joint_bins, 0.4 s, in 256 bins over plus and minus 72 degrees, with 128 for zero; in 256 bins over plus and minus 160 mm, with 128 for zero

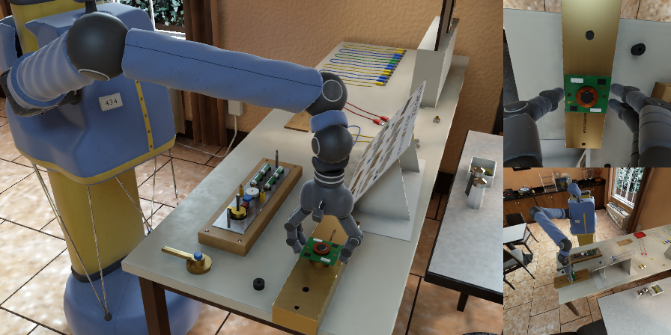R joints 118 10 -126 72 -70 36 -48, 922 -51 83, -2 -1 -100, -95 -30 2, 78, tips 0 -51 177, 15 49 178, -15 49 178. Torso joints 486. Base. Camera 1390 -781 816, -58 63 -52, 74 67 -1

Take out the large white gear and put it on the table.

128 128 128 128 128 128 128 137 128 130 128 128 126 128 128 126 128 128 128 128 128
